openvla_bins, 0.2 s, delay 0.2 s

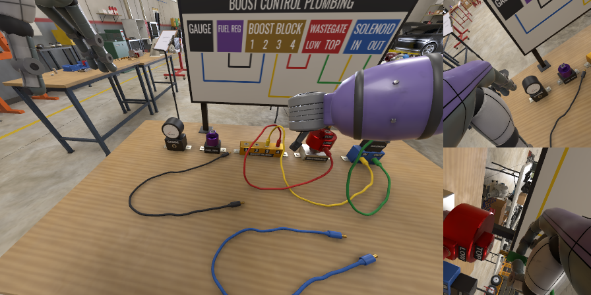R 344 -81 439, 94 23 25, -6 -63 78, 0, tips 18 38 106, 19 61 108, 6 45 62, -10 43 56. L -202 -107 208, 0 78 63, -10 63 -77, 96, tips 15 12 123, 21 -106 124, 4 -106 125, -13 -107 122. Base. Camera 1228, 0 -78 -63

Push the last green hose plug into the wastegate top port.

128 129 128 128 126 128 0 128 128 128 128 128 128 128 128 128 128 128 128 128 128 128 128 128 128 255 128 128 128 128 128 128 128 128 128 128 128 128 128 128 128
